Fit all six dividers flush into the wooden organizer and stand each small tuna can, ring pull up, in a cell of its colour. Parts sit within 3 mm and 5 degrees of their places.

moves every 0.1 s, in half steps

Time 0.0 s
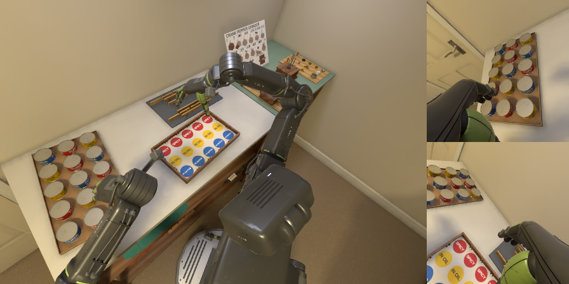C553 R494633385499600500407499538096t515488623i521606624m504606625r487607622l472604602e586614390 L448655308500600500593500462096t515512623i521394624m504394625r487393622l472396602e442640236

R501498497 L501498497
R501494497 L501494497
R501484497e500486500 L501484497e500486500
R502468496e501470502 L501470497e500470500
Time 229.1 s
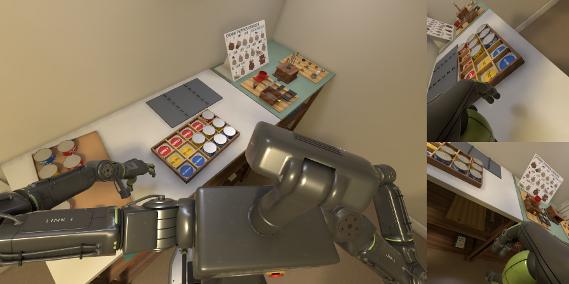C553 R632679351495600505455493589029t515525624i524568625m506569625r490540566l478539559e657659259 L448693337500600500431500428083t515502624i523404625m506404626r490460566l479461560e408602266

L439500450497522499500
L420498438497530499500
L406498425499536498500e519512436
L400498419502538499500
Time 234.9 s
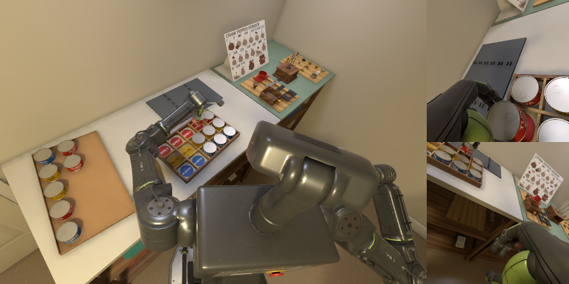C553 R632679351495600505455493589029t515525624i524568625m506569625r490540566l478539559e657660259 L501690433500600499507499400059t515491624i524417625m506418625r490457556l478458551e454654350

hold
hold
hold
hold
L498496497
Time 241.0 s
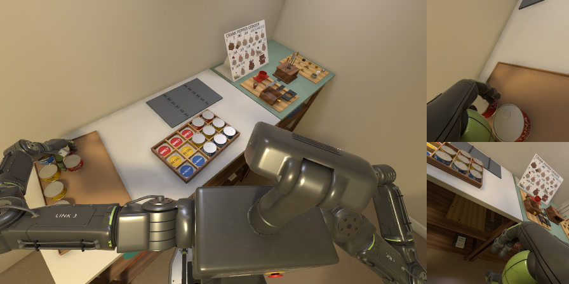C553 R632679351495600505455493589029t515525624i524568625m506569625r490540566l478539559e657660259 L369696362500600500507500400082t515502624i524405626m506405626r490459566l479461560e404623277

hold
L501500502
hold
L501500502t500495500i500504500m500505500
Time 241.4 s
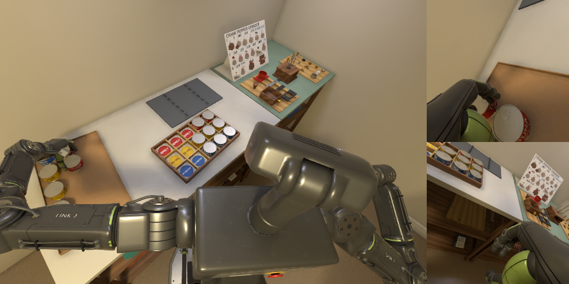C553 R632679351495600505455493589029t515525624i524568625m506569625r490540566l478539559e657660259 L369697362500600500507500400082t515502624i524404626m506405626r490459566l479461560e404623277

L498514501
L497528502i500504500
L498530501t500496500i500504500m500505500
L500520500t500496500i500504500m500505500
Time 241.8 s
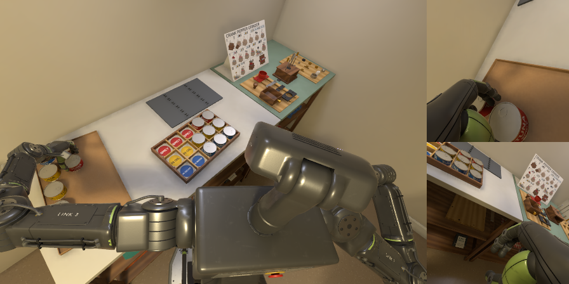C553 R632679351495600505455493589029t515525624i524568625m506569625r490540566l478539559e657660259 L368701362500600500507500400072t515496624i524409626m506410626r490459566l479461560e403626279

L500510500t500496500i500504500m500505500
Lt500496500i500505500m500505500
L503498501t500496500m500505500
Lt500501500i500505500m500505500
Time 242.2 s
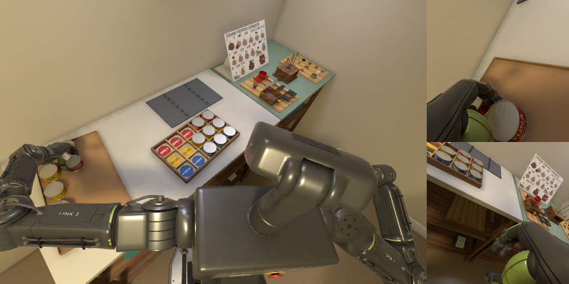C553 R632679351495600505455493589029t515525624i524568625m506569625r490540566l478539559e657660259 L368703362500600500507500400063t515493624i524415625m506416626r490459566l479461560e403626279

Li500505500m500500499
Lt500494500i500502500m500503499l500500499
Lt500484499i500503500m500504499r500500497l501500497
Lt501478499i499506500m500508499
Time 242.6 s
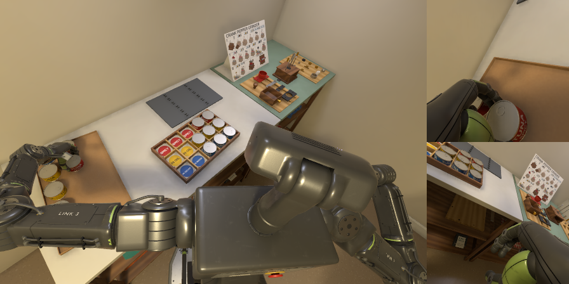C553 R632679351495600505455493589029t515525624i524568625m506569625r490540566l478539559e657660259 L368703362500600500507500400060t515492624i524416626m506417625r490459564l479461558e403626279

Lt501481499r500500497
Lt501482498i499510499m500511498r500500497l501500497
L501496502
L504484502r500500497
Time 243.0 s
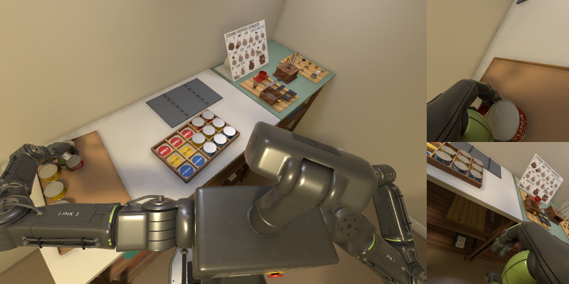C553 R632679351495600505455493589029t515525624i524568625m506569625r490540566l478539559e657660259 L368703362500600500507500400059t515491624i524417625m506418625r490460561l479461555e403626279

L509466504i499509499m500510498r500500497l500500498
L525448511
L545438522
L573438534500498500500i499508500r500499498l500499498
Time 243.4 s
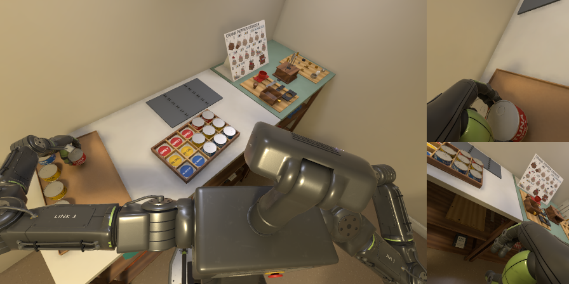C553 R632679351495600505455493589029t515525624i524568625m506569625r490540566l478539559e657660259 L375692366500600500507500400059t515492624i524417625m506418625r490460559l479461553e404622277

L596448546
L611470552500496500500
L618488556500496500500r499499499l500499499
L618498556500496500500
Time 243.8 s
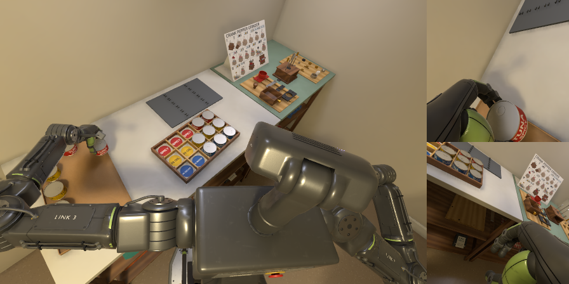C553 R632679351495600505455493589029t515525624i524568625m506569625r490540566l478539559e657660259 L399687376500600500509500400059t515491624i524417626m506418625r490458557l479460551e404623278

L617498559500494500500
L617498559r500499499l500499500e504558558
L619498558502496499500
L619498558503496501500
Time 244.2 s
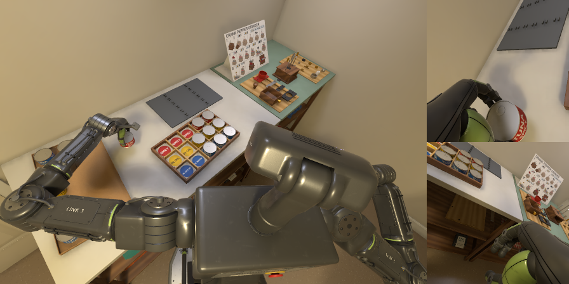C553 R632679351495600505455493589029t515525624i524568625m506569625r490540566l478539559e657659259 L425687389501600500512500401059t515491624i524417626m506418625r490458556l478459551e404635290

L617500555500494500500
L620498555500496500500
L617498555500496500500
L620498555500496500500
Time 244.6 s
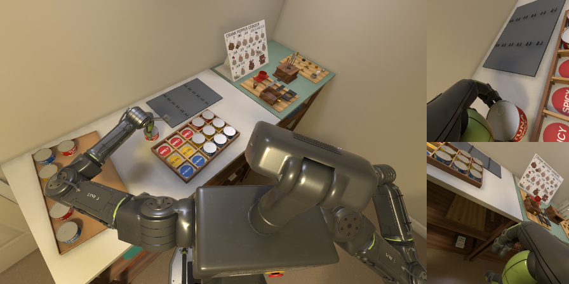C553 R632679351495600505455493589029t515525624i524568625m506569625r490540566l478539559e657659259 L450687401500600500516500401059t515491624i524417626m506418625r490457556l478458551e412648309

L617498555500496500500e564536599
L619500554501496502500e569524596
L616500553503496501500e578522591
L603504547
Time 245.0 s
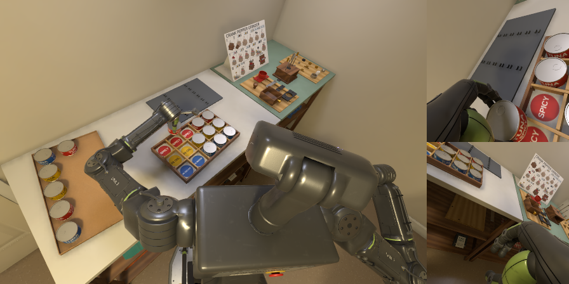C553 R632679351495600505455493589029t515525624i524568625m506569625r490540566l478539559e657659259 L475688413500600500519500402059t515491624i524417626m506418625r490457556l478458551e427655330

L587508538500498500500
L564510527
L543510519502498499500
L520506507
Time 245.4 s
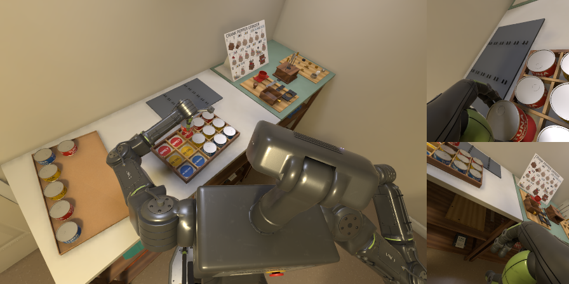C553 R632679351495600505455493589029t515525624i524568625m506569625r490540566l478539559e657659259 L488690419500600500520500402059t515491624i524417626m506418625r490457556l478458551e440658339

hold
hold
hold
hold
hold
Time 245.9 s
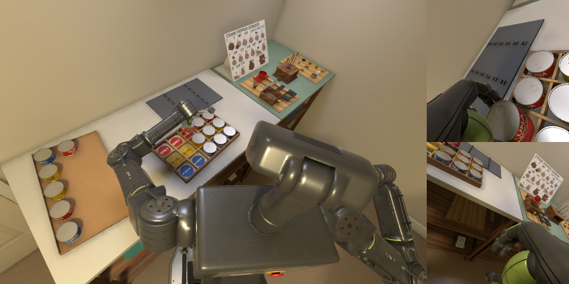C553 R632679351495600505455493589029t515525624i524568625m506569625r490540566l478539559e657659259 L488691419500600500520500402059t515491624i524417626m506418625r490457556l478458551e440658340

hold
L497496495
hold
hold
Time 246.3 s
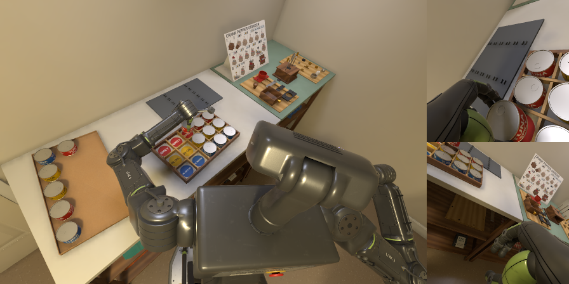C553 R632679351495600505455493589029t515525624i524568625m506569625r490540566l478539559e657659259 L488690418500600500520500402059t515491624i524417626m506418625r490457556l478458551e440658339

hold
L496520498
L496540498
L498546497
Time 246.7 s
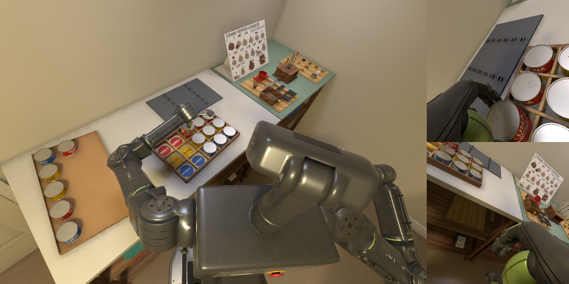C553 R632679351495600505455493589029t515525624i524568625m506569625r490540566l478539559e657659259 L488696418500600500520500402059t515491624i524417626m506418625r490457556l478458551e440660338

L498538497
L499528498
L498520497
L499508498
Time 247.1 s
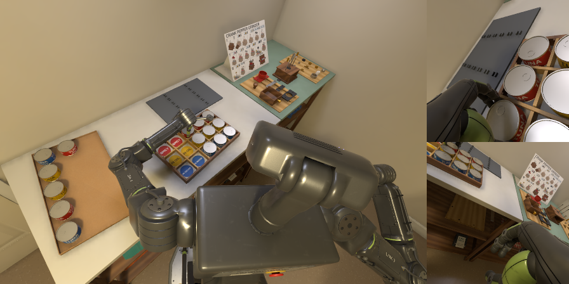C553 R632679351495600505455493589029t515525624i524568625m506569625r490540566l478539559e657659259 L488702418500600500520500402059t515491624i524417626m506418625r490457556l478458551e441663337

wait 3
Lt500491500i500504500m500505500
Lt500499500i500500501m500501500
Lt500502500i500498500m500498500
Lt500504500i500496500m500496500
Lt500510500i500489499m500488500r500501502l500501501
Lt500510500m500485500r500503503l501503503
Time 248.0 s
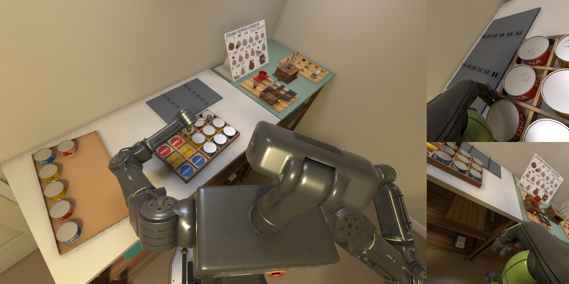C553 R632679351495600505455493589029t515525624i524568625m506569625r490540566l478539559e657659259 L488702418500600500520500402073t515499624i524411626m506411625r490458557l478459552e441663337

Lt500506500i500489499m501485500r500502506l501502505
Lt500501500i500496500m501490499r500501504
L497490499i500499500m501496499r500500503
L499470498i500501500m500503500r500500502l500500502
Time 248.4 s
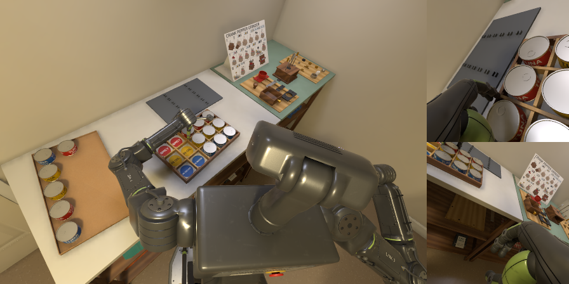C553 R632679351495600505455493589029t515525624i524568625m506569625r490540566l478539559e657659259 L488701418500600500520500402086t515502624i524404625m507399624r490460562l479461556e441663337

L482454492500498500500m500506501r500500502e483476503
L452454484i500501500r500500502l500500502e462472487
L417468476500496500500r500500502e443476466
L389484467500494500500r500500502l500500502
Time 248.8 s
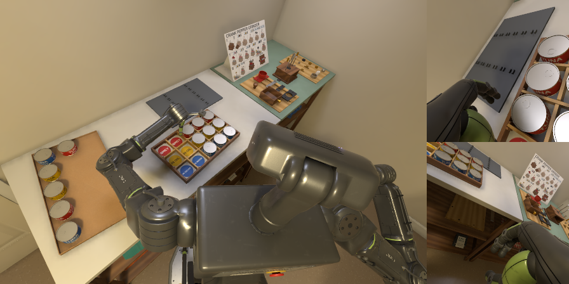C553 R632679351495600505455493589029t515525624i524568625m506569625r490540566l478539559e657659259 L475694415500600500523500403083t515502624i524405625m507405625r490460565l478461558e433658334

L374496462500492500500r500500502
L369498460499492498500
L370498462499494498500
L370498462500494500500l501500500
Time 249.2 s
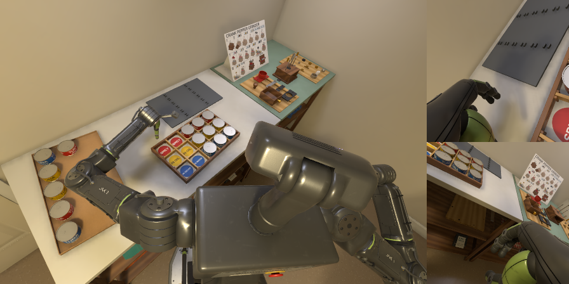C553 R632679351495600505455493589029t515525624i524568625m506569625r490540566l478539559e657660259 L447693407501600500528500404083t515502624i524405625m507405625r490460566l478461559e419654318

L371500461500492500500
L372498463500492500500e458458432
L372498463498494501500
L371498464498494501500
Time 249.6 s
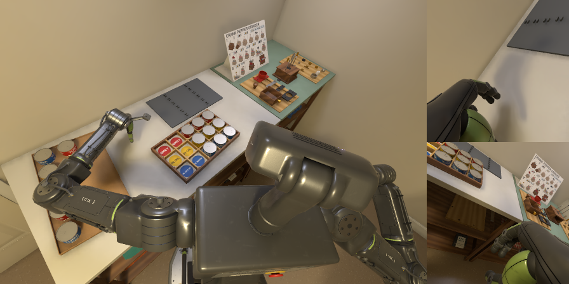C553 R632679351495600505455493589029t515525624i524568625m506569625r490540566l478539559e657659259 L420693399500600500533500405083t515502624i524405625m507405625r490460566l479461559e409646303

L372500463500492500500
L372498463500492500500
L372498463500492500500
L375498464500494500500
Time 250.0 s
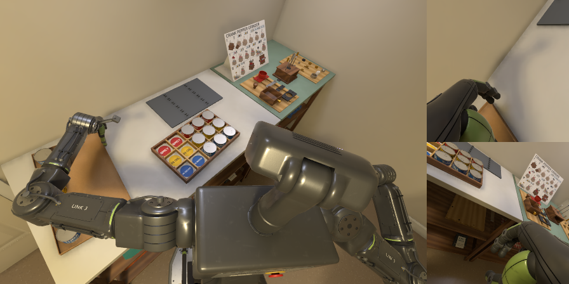C553 R632679351495600505455493589029t515525624i524568625m506569625r490540566l478539559e657659259 L392693392501600500538500408083t515502624i524405625m507405625r490460566l479461559e406640294

L372500463501494502500
L372498463501492502500
L381500465500492500500
L397506469500494500500
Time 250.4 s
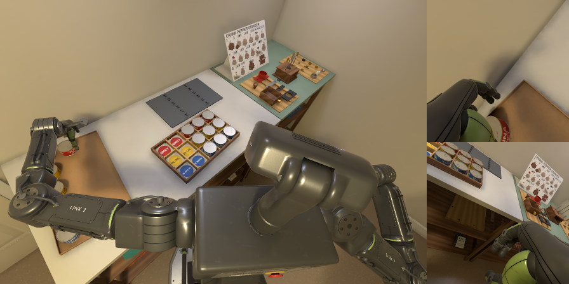C553 R632679351495600505455493589029t515525624i524568625m506569625r490540566l478539559e657659259 L365694384501600500543500410083t515502624i524405625m507405626r490460566l479461559e405638293

L420508477
L442510483499496503500
L466508489
hold
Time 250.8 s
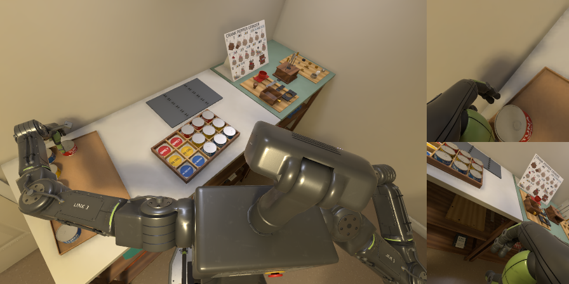C553 R632679351495600505455493589029t515525624i524568625m506569625r490540566l478539559e657659259 L354696381500600500545500411083t515502624i524405625m507405626r490460566l479461559e407641297

L499498498500500500500
hold
hold
L504516500t500495500i500505500m500505500
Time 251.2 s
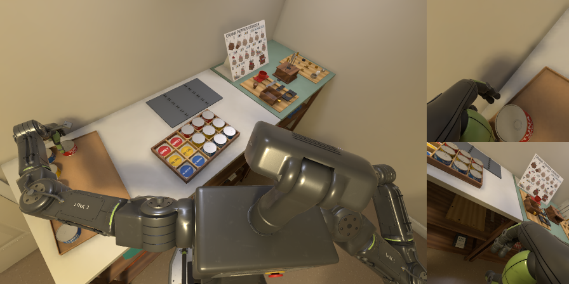C553 R632679351495600505455493589029t515525624i524568625m506569625r490540566l478539559e657659259 L354696381500600500545500411082t515502624i524405625m507405626r490460566l479461559e407641298

L508532498
L508532498t500495500i500505500
L503520501t500495500i500505500m500505500
L500510500t500495500i500505500m500505500
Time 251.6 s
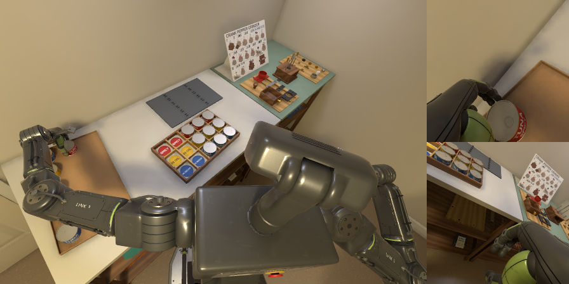C553 R632679351495600505455493589029t515525624i524568625m506569625r490540566l478539559e657659259 L355703381501600500545500411069t515495624i524412625m507411626r490460566l479461559e407644298

Li500505500m500505500
Lt500496500i500505500m500505500
Lt500496500i500505500m500505500
Lt500501500i500500501m500505500
Lt500497500i500502500m500501499
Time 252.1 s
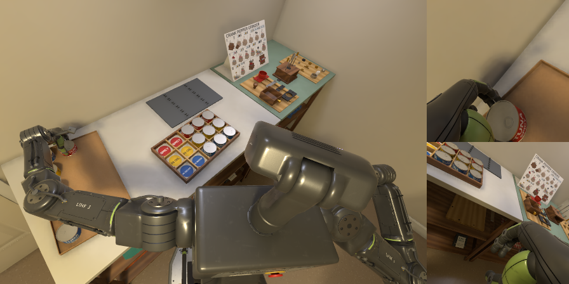C553 R632679351495600505455493589029t515525624i524568625m506569625r490540566l478539559e657659259 L355703381500600500545500411063t515494624i524415626m507417626r490460566l479461559e408644298

Lt500489500i500505500m500504499r500500498l500500498
Lt501481499i499509499m500506499r500500497
Lt501481499m500508499l501500497
Lt501481498i499509499m500509498r500500497
Li499510499r500500497l501499497
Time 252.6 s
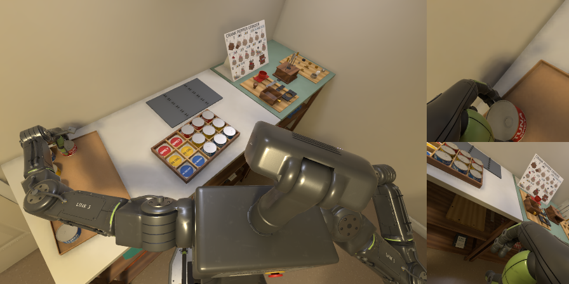C553 R632679351495600505455493589029t515525624i524568625m506569625r490540566l478539559e657659259 L355703381500600500545500411060t515491625i524416625m507417625r490460562l479461556e408644298

hold
L503496501r500500497l500500498
L505496501m500508499l500500498
Lr500499497l500500498
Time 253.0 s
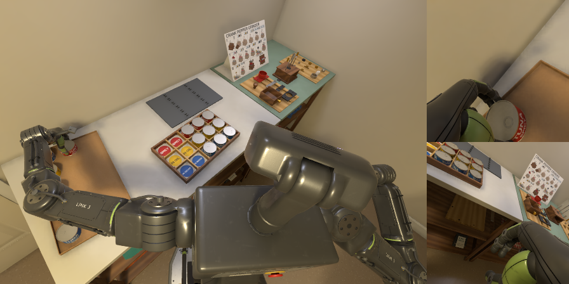C553 R632679351495600505455493589029t515525624i524568625m506569625r490540566l478539559e657659259 L355703381500600500545500411060t515491624i524417625m507417625r490460559l479460553e408644298

L503496501
hold
Lr499499498l500499499
L504488500
L507474500
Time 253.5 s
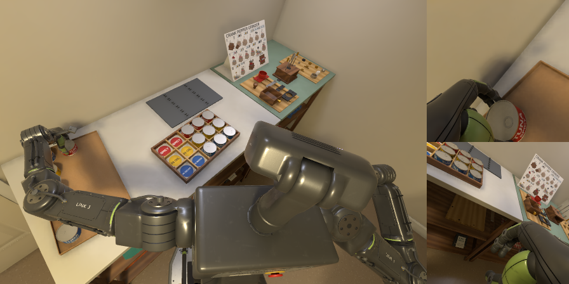C553 R632679351495600505455493589029t515525624i524568625m506569625r490540566l478539559e657659259 L355702381500600500545500411060t515491624i524417625m507417625r490459557l479459552e407644298

L518456503r500498499l500499499e492474482
L539440507e488466472
L569436511e487462466
L598444517500502500500
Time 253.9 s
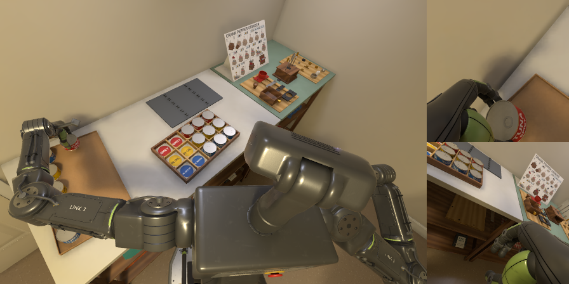C553 R631679351495600505455493589029t515525624i524568625m506569625r490540566l478539559e657659259 L363692383500600500545500411060t515491624i524417625m507417625r490457556l478458551e405637292

L620462523500504500500
L630482524500504500500
L632494525500504500500
L633498527500504500500
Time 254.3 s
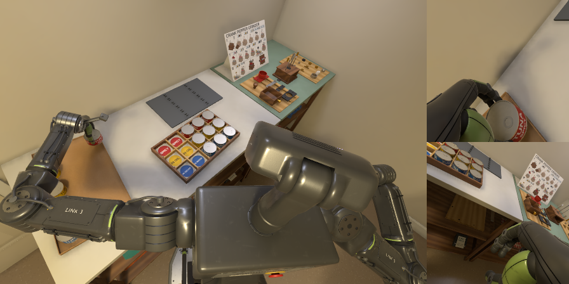C553 R632679351495600505455493589029t515525624i524568625m506569625r490540566l478539559e657659259 L390687387500600500542500409060t515491624i524417625m507417625r490457556l478458551e404634289

L633500527499504498500
L631498526501504497500
L633498527502506499500
L632498525e519534556
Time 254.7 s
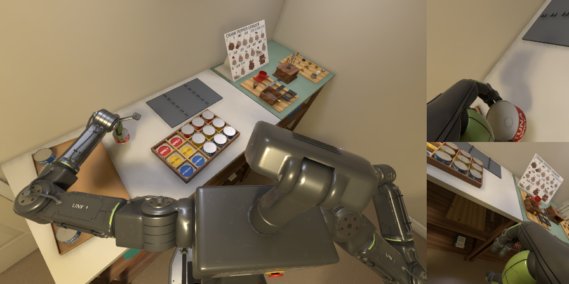C553 R632679351495600505455493589029t515525624i524568625m506569625r490540566l478539559e657659259 L419687393500600501539500408060t515491624i524417625m507417625r490457556l478458551e407641296

L632498525500504500500
L632496525500506500500
L632498525
L632500525499504498500
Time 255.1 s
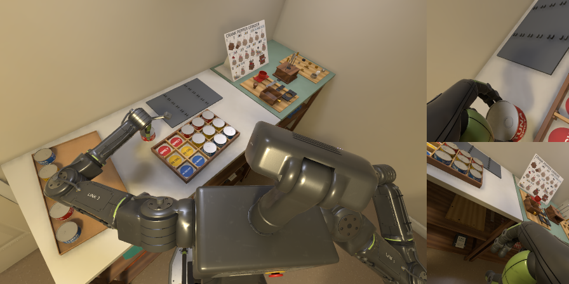C553 R632679351495600505455493589029t515525624i524568625m506569625r490540566l478539559e657659259 L447687398500600500536500407060t515491624i524417625m507417625r490457556l478458551e414650311

L624502523499506498500
L609506520e553526568
L585512515500502500500
L559512510500502500500
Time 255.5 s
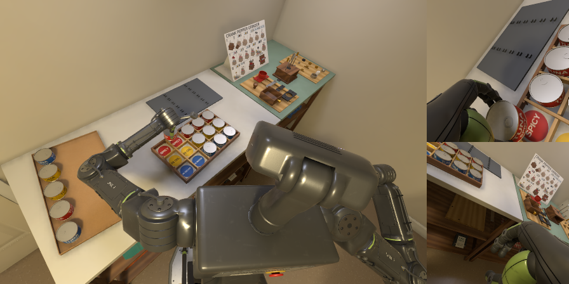C553 R632679351495600505455493589029t515525624i524568625m506569625r490540566l478539559e657660259 L470689403500600500534500406060t515491624i524417625m507417625r490457556l478458551e425656326

L537508504
hold
L501498497
hold
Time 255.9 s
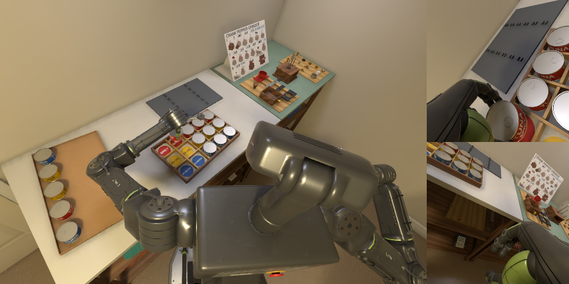C553 R632679351495600505455493589029t515525624i524568625m506569625r490540566l478539559e657660259 L475690404500600500533500406060t515491624i524417625m507417625r490457556l478458551e428658329

L499498498
hold
L499498498
L498498497
hold
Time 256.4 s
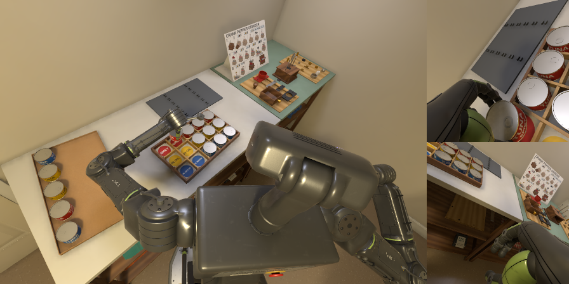C553 R632679351495600505455493589029t515525624i524568625m506569625r490540566l478539559e657660259 L475691404500600500533500406060t515491624i524417625m507417625r490457556l478458551e428658329

L496498498
hold
hold
L500520496
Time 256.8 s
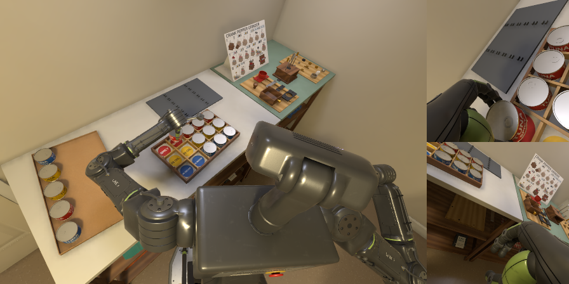C553 R632679351495600505455493589029t515525624i524568625m506569625r490540566l478539559e657660259 L475691404500600500533500406060t515491624i524417625m507417625r490457556l478458551e428658328

L500540493
L500546496
L499538498
L499530498t502482499
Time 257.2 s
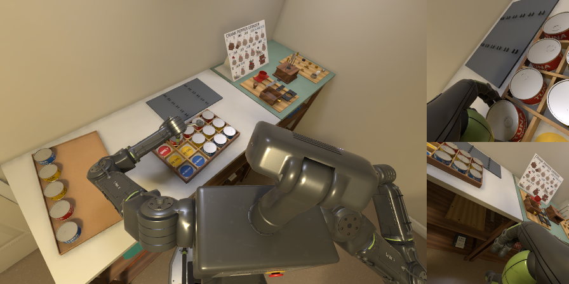C553 R632679351495600505455493589029t515525624i524568625m506569625r490540566l478539559e657660259 L475700403500600500533499406060t515491624i524417625m507417625r490457556l478458551e428661326

L499518498
L499508498
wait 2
L499502498t501491500i499505500m500504500
Lt500501500i500501500m500501500
Lt500502500i500498500m500498500
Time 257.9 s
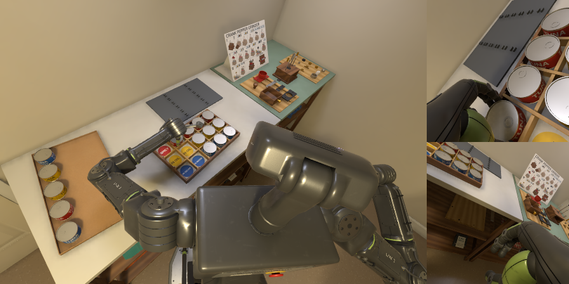C553 R632679351495600505455493589029t515525624i524568625m506569625r490540566l478539559e657660259 L475702403500600500533500406062t515493625i524416625m506417625r490457556l478458551e429663326

Lt500504500i500496500m500496500
Lt500509500i500489500m500488500r500501502l500501501
Lt500510500i500489500m500485500r500503503l501503503
L497500499t500506500m500485500r500501505l501502505
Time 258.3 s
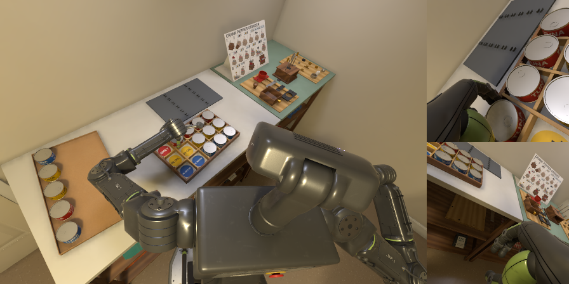C553 R632679351495600505455493589029t515525624i524568625m506569625r490540566l478539559e657660259 L476702403500600500533500406079t515502625i524411626m506405625r490459558l478460553e429663326

Lt500501500i500490499m500490500r500501503
L495490503i500489499m500498500r500500502l500500502
L495472503i500488498m500504500r500500502l500500502
L486458492500502500500i500497499m500505500r500500502
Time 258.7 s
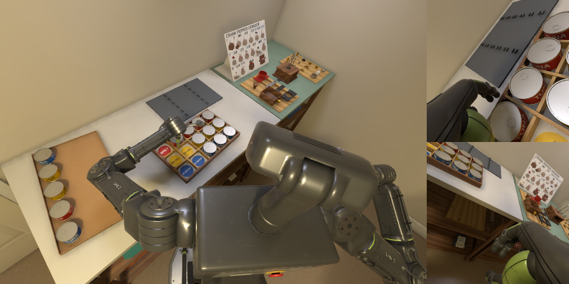C553 R632679351495600505455493589029t515525624i524568625m506569625r490540566l478539559e657660259 L475699403500600500533500405086t515502625i524400625m506402625r490459562l478461556e428662326

L466456469i500503500m500504500r500500502e462470474
L441468442500504500500r500500502l500500502
L420484422500506500500i500503501r500500502
L407494411500508500500r500500502
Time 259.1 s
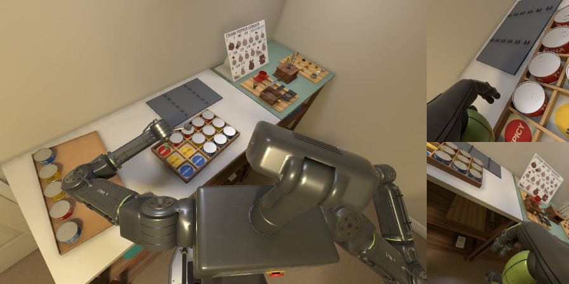C553 R632679351495600505455493589029t515525624i524568625m506569625r490540566l478539559e657660259 L461694390500600500529500404083t515502625i524404625m506405625r490459564l478461558e417655314

L403498408500508500500l501500501
L404498410499508498500r500501501
L407498411499508498500r500501501
L406498409500508500500
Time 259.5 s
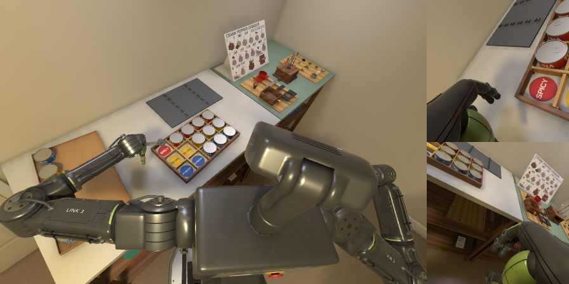C553 R632679351495600505455493589029t515525624i524568625m506569625r490540566l478539559e657660259 L441694371500600500523500403083t515502625i524405626m506405625r490460566l479461559e404636287

L406498409500506500500
L404498410497506499500e516368408
L407498411497508499500
L405498412500508500500
